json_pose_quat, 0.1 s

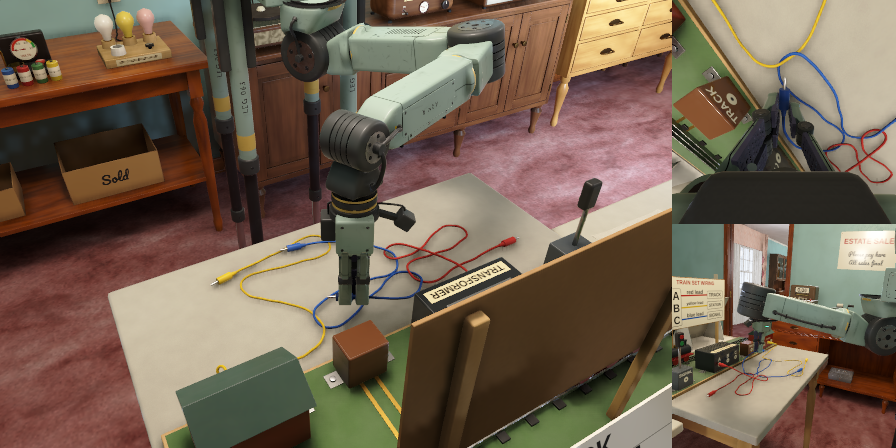R 734 -161 71, 9 -4 -100, -90 43 -10, 12. Base. Camera 1258 -431 650, -72 33 -61, 42 91 -1
{"arm": {"position": [0.734, -0.161, 0.071], "rotation": [0.028, -0.534, 0.844, -0.041], "gripper": 0.012}, "base": [0.000, 0.000, 0.000]}

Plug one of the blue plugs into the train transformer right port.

{"arm": {"position": [0.720, -0.153, 0.083], "rotation": [0.079, -0.347, 0.932, -0.060], "gripper": 0.000}}
